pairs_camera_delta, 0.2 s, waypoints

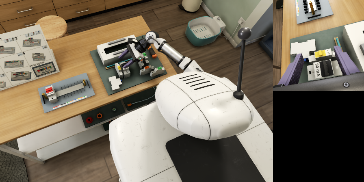R -79 -172 1185, -74 53 42, -39 -84 38, 62. Base. Camera 1118, 8 -44 -89

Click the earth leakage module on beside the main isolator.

position x=+13 y=-1 z=+11 rotation rx=-0.1 ry=+0.0 rz=-0.2 | base forward=+0 left=+0 turn_left=+0.0
